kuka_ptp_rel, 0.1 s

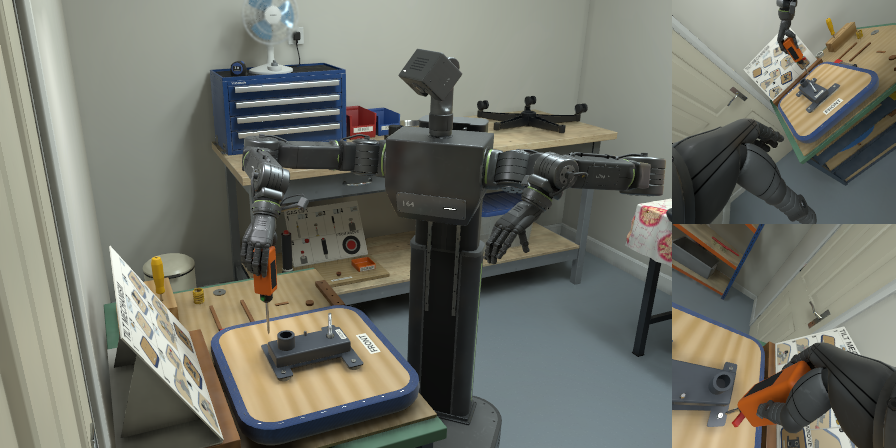R joints 102 53 -97 93 76 -60 29, 616 -249 288, 4 -7 -100, 97 25 2, 34, tips 21 12 103, 17 60 106, 2 58 105, -11 56 101, -23 55 91. L joints 125 79 -108 123 104 -63 0, 431 251 330, 0 0 -100, -71 70 0, 81, tips 13 10 103, 18 -89 104, 3 -90 105, -11 -90 102, -24 -88 86. Torso joints 729. Base. Camera 1722 402 890, -86 -37 -36, -39 92 -1

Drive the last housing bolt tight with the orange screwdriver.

R: PTP_REL {A1 -0.03, A2 -0.09, A3 0.03, A4 -0.10, A5 0.00, A6 0.01, A7 -0.01}
R: GRIP(19.2)
R: SET_ring({ring_x -0.4, ring_y -1.2, ring_z -0.4})
